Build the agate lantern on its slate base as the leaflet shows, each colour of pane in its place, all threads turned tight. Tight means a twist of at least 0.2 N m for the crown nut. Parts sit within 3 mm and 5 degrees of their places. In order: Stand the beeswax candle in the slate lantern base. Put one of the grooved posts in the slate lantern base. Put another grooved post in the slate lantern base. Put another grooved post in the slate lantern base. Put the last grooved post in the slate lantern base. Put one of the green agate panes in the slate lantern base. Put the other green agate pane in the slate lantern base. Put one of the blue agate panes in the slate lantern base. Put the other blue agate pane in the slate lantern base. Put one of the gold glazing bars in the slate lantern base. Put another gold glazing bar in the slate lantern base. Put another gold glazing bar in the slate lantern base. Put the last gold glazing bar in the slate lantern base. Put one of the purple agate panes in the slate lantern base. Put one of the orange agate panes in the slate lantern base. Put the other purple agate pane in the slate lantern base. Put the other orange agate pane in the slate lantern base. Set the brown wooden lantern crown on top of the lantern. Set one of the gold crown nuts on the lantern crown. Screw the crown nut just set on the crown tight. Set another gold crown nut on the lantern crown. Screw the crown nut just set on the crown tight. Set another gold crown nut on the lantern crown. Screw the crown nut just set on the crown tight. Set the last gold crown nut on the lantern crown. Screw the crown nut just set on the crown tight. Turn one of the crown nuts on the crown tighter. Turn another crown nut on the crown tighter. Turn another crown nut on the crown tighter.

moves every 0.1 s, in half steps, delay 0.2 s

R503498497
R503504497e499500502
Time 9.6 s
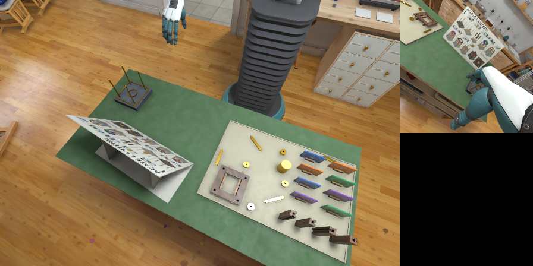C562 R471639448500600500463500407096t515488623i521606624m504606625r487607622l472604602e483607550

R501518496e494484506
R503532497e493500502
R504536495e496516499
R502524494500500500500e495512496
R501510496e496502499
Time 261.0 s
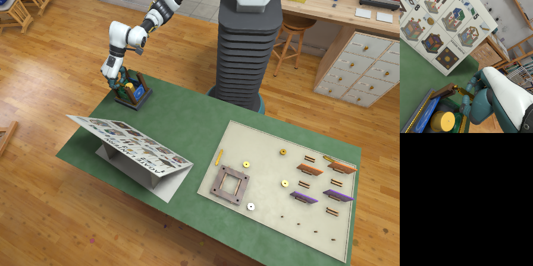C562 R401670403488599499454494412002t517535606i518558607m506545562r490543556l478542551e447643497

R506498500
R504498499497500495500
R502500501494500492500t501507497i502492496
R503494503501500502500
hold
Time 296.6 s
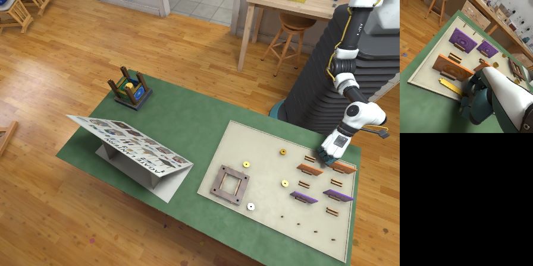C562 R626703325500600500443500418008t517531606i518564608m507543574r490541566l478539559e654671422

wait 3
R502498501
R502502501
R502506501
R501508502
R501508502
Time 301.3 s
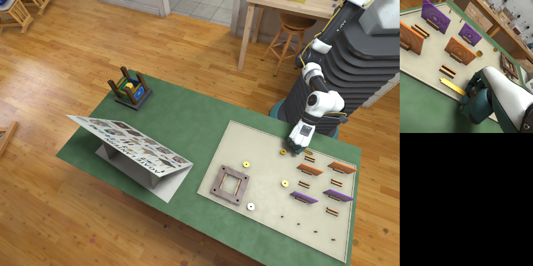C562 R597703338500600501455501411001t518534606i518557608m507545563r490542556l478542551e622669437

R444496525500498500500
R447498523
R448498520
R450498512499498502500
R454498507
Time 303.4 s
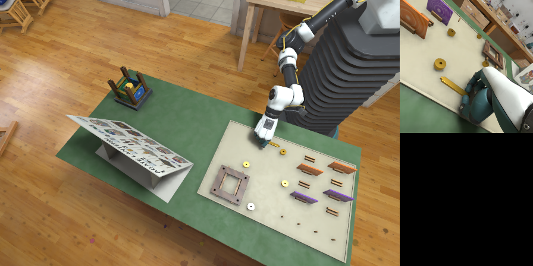C562 R564704346500600500458500409001t518534606i518557608m507545563r490542556l478542551e598655446

hold
hold
hold
Rt500507497i502493496r499501500
Rt500503499i501497499r500501500
Rt500499500i500501500r500499500
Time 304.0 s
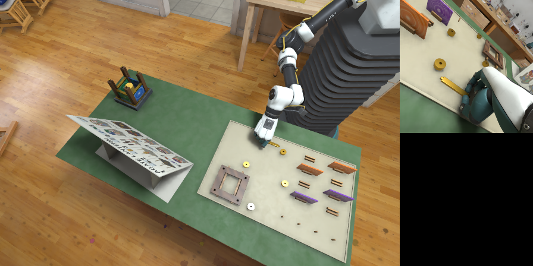C562 R564704346500600501458500409001t518534606i518557608m507545563r490542556l478542551e598654446

Rt500497500i499503500r500499500
Rt500495500i499505500
hold
Rt500498500i499504500m500499505r500500503l500498504
Rm500500506r500499504l500499503
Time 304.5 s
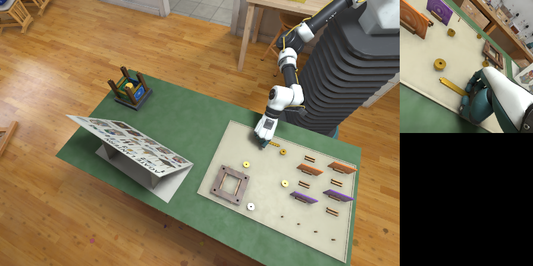C562 R564704346500600501458500409005t518532606i518560608m507545563r490542556l478542551e598654446

Rm500501507r500499507l501498506
Rm500500506l501499503
Ri500500499m500499505r500500503l500500502
Rr500500502l500500502
Rr500500502
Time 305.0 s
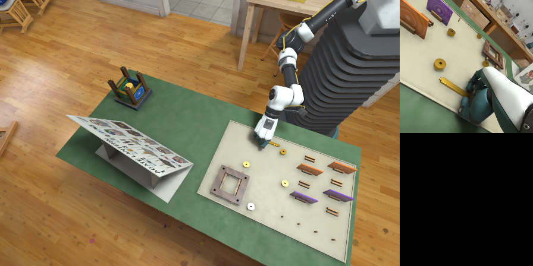C562 R564704346500600501458500409009t518530606i518564608m507545570r490540562l479539556e598654446

R504494501r500500502
R506476500r500500502l500500502
R511452497m500500501
R536450484498500499500
R565468474
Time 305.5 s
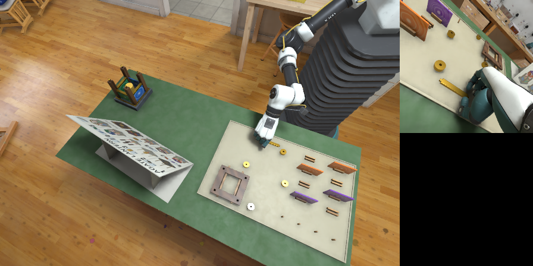C562 R565701346500600501458500409008t518530606i518564608m507543573r490540566l478539559e597654446

R555502477
R524532489
R504542499
R502530501
R502516501
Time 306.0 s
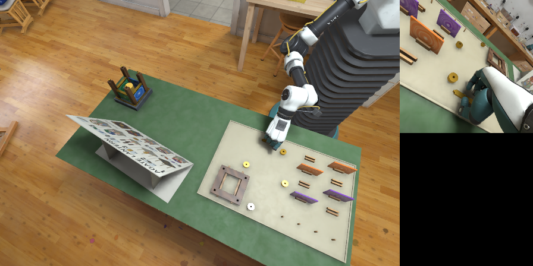C562 R574701342500600500458500409008t518530606i518564608m507543574r490540566l478540559e603658442

hold
hold
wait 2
R501496502
R499496502500502500500
R500498500
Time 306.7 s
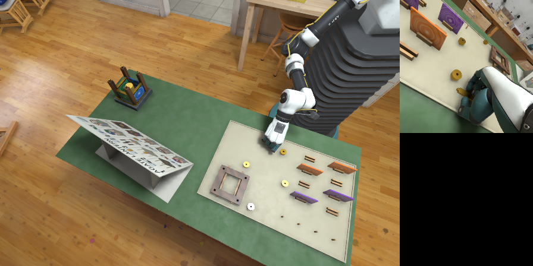C562 R574705342500600500458500409008t518530606i518564608m507543574r490540566l478540559e605660442

R502502501
R504506501
R501506502
R502496501
Ri500500501
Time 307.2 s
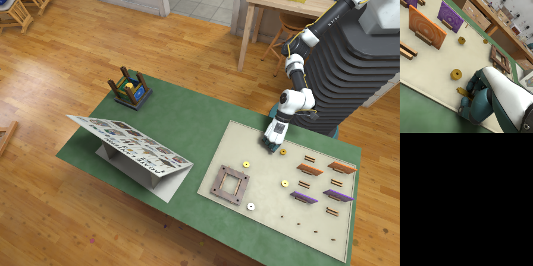C562 R574705342500600500457500410008t518530606i518564607m507543574r490540566l478540559e605660442

Rt499500500
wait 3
R501498502t500501500i500499500
Rt500505500i500495500
hold
Ri500495500
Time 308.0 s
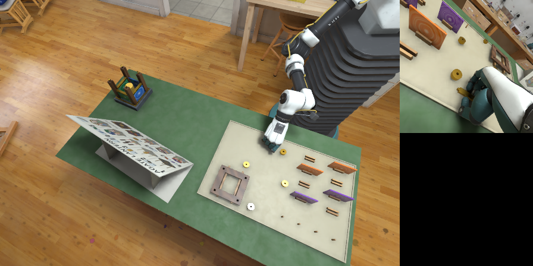C562 R574705342500600500457500410008t517530606i518563608m507543574r490540566l478540559e605660442

Ri500495500
Rt500499499i500499499
Rt501502498i501496498m500500498r500500498l501500498
Rt501505496i501494496m500500497r500500497
R502498501t501506497m500500497l501501497
Rt501507497i501493497m500500497r500500497
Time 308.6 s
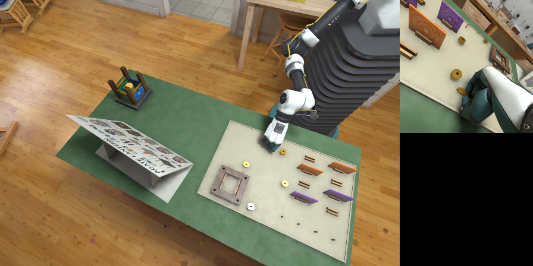C562 R574705342500600500457500410002t517533606i518558607m507543574r490540566l478540559e605660442

R502500501m500500497r500500497l501500498
Rm500500497l500500498
Rm500500497r500500497l500500498
Rm500500497l500500498
hold
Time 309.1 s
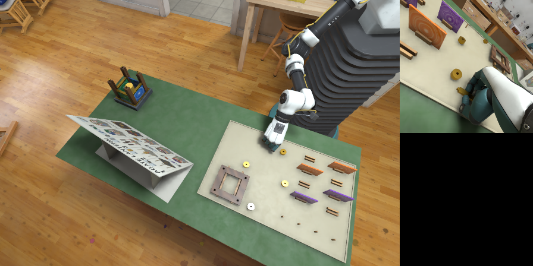C562 R574705342500600500457500410001t518534606i518557607m507543569r490540561l479540555e605660442

Rm500500497r500501497l500501498
hold
R502496501
R502492501m500501498r499501499l500501498
R502486501
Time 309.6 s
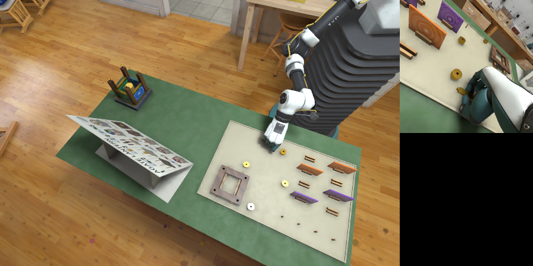C562 R574705342500600500457500410001t518534606i518557607m507543564r490541557l479541552e605660442

R502478501
R504474501m500501499r500501499
R504458501
R501434502
R500406500
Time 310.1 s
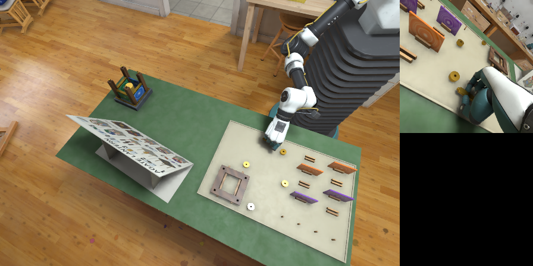C562 R574702342500600500457500410002t518534606i518557608m507545562r490542556l478542551e604659442

R502386501
R502374501
R502372501
R502388501
R502410501
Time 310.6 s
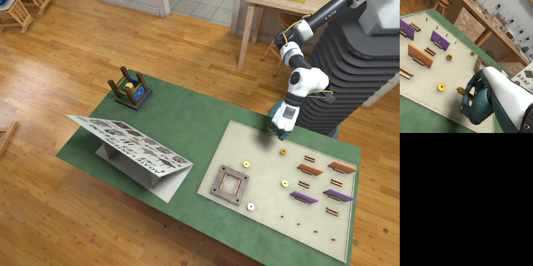C562 R574675342500600500457500410002t518534606i518557608m507545562r490543556l478542550e593649442

R504444501
hold
R502492501
hold
hold
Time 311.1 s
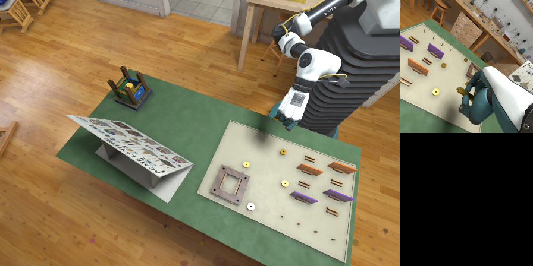C562 R574659342500600500457500410002t518534606i518557608m507545562r490543556l478542550e587639440

B500499499
B500495497
B500489495
B500484492
B500479490
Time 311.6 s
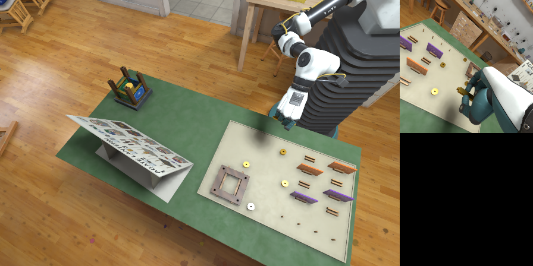C562 R573659343500600500457500410002t518534606i518557608m507545562r490543556l478542550e585639441

B500475487
B500471485
B501466482
B501462480
B500458478
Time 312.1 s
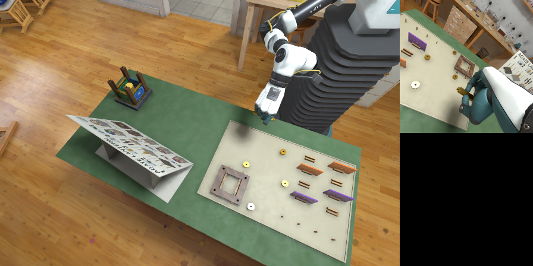C562 R554659349500600500453500412002t518534606i518557608m507545562r490543556l478542550e573639446

B499455477
B500453476
B500451475
B500450474
B500448473
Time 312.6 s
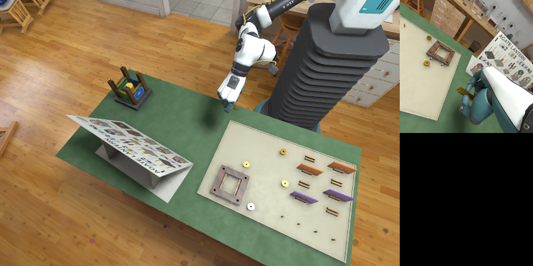C562 R520659363500600500445500416002t518534606i518557608m507545562r490543556l478542550e549639457

B500447473
B499447473
B499448473
B500448473
R504496501 B500450474
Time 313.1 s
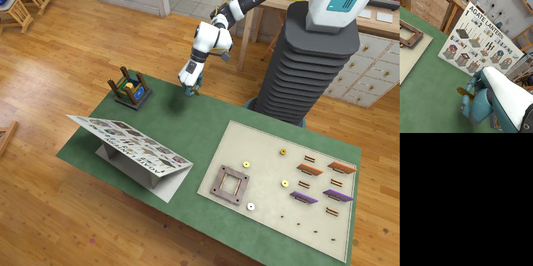C562 R483659383500600500437500422002t518534606i518557608m507545562r490543556l478542550e522639474

B500452475
B500454477
Rt500506498i502492496r500501500 B500458478
B500461480
B500464482
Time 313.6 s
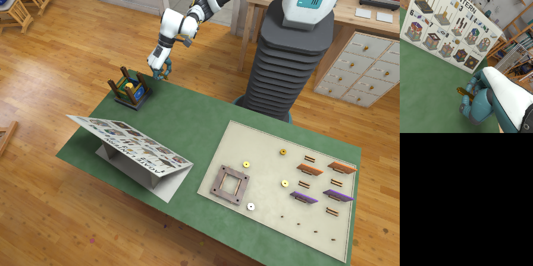C562 R451659405500600500430500429002t518534606i518557608m507545562r490543556l478542550e497639492

B500469484
B500474486
B500478489
B500482491
B501488493
